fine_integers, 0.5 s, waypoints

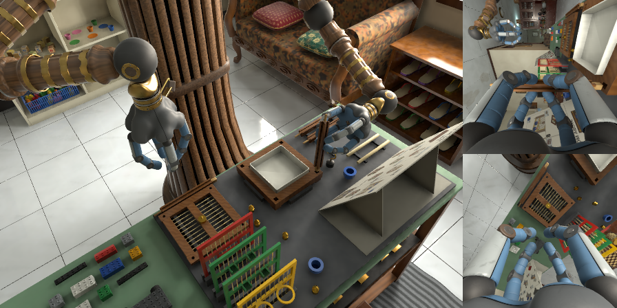R 461 -358 340, 0 0 -100, 100 -9 0, 30, tips 0 -25 179, 24 0 179, 0 25 179, -25 0 179. L 570 104 196, 0 -100 0, -71 0 -70, 26, tips 0 23 178, 22 2 178, -2 -23 178, -23 -2 177. Base. Camera 1054 -528 973, -58 35 -73, 58 81 -7
46086,-35809,34047,-23153,-21215,-16,3004,0,-2452,17918,2442,14,17859,23,2511,17901,-2485,0,17932,56972,10391,19572,7309,-17568,17568,2627,0,2290,17758,2158,191,17766,-163,-2297,17757,-2338,-170,17705,0,0,0

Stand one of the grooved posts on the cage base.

46076,-35816,34046,-23154,-21215,-10,2989,0,-2448,17922,2481,12,17876,7,2568,17877,-2471,0,17934,57075,10283,19168,7313,-17538,17463,1074,-100,1494,17359,1119,-698,17233,794,-1187,17213,-1241,806,17106,5,-14,-2
